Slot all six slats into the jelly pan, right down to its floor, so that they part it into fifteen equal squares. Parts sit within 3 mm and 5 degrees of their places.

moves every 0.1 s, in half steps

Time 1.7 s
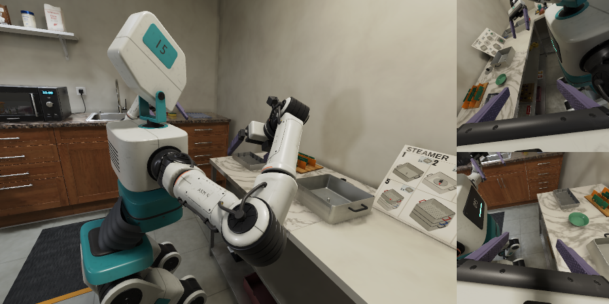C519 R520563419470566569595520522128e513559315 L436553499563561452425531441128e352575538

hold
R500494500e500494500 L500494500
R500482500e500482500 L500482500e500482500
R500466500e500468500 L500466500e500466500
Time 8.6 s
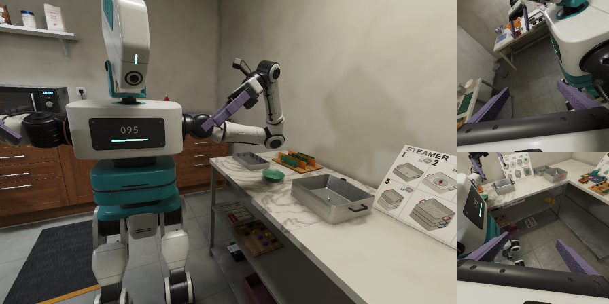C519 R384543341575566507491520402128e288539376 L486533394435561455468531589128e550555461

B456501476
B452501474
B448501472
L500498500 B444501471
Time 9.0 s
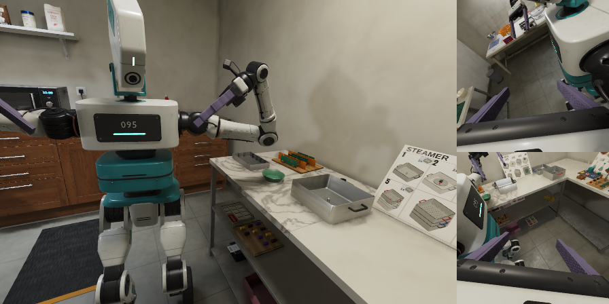C519 R369543364575566501483520404128e278539406 L476533409431561461475531592128e545555470

B440502469
B437502467
B435502465
B433502464
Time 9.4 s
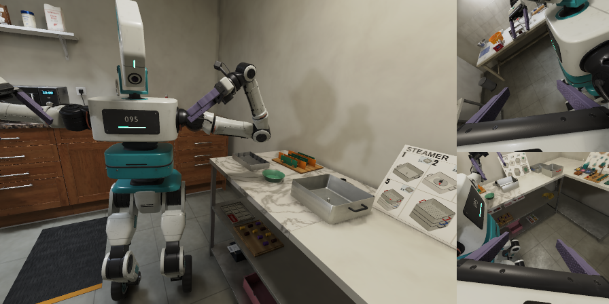C519 R354543396575566493473520406128e268539446 L465533430428561468485531594128e540554483

B431503463
B429503462
B428503461
B427502461
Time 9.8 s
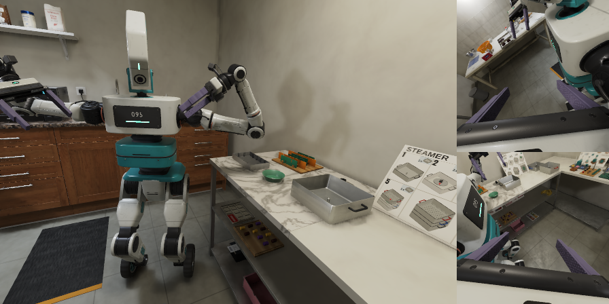C519 R341543433573566484462520410128e261539493 L455533454424561477496531595128e536554498

B426502461
B426502461
B427503461
R500500500 B428503461
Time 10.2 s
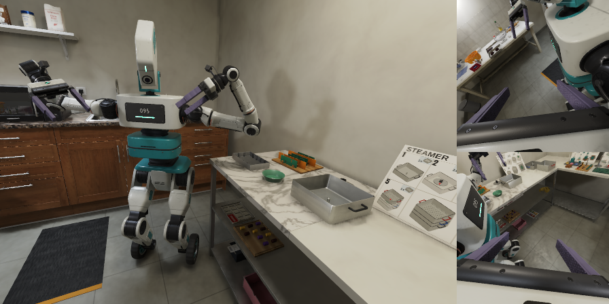C519 R333543473571566475452520415128e260539542 L448533480422561486507531595128e534554514

B429503462
B430502463
B432502464
B434502465
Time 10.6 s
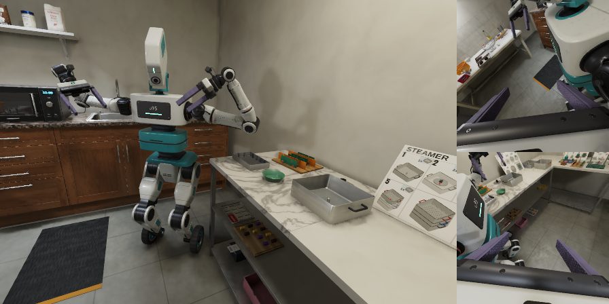C519 R329543511568566468442520421128e265539589 L445533505421561495518531593128e533554529

B437502466
B440502468
B443502470
B446501472
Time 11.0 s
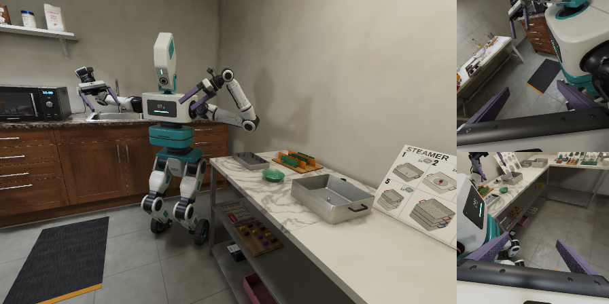C519 R329543544564566461435520427128e273539628 L444533527421561502527531591128e535554542

B450501474
B455501476
B459501478
B464501480
